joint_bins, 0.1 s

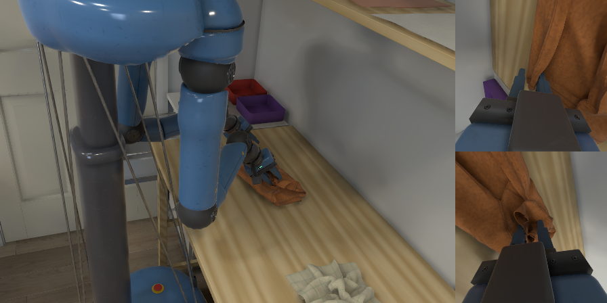R joints -44 -9 110 -29 -70 -26, 446 -9 822, 67 0 -74, 71 -31 64, 26. L joints 3 -16 113 3 -52 -93, 494 226 812, 70 0 -71, -71 0 -70, 26. Torso joints 664. Base. Camera -290 -1008 1665, 41 75 -52, 89 -44 7

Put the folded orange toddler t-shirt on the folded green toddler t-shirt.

127 127 131 128 126 128 72 128 127 131 128 126 128 71 128 128 128 128
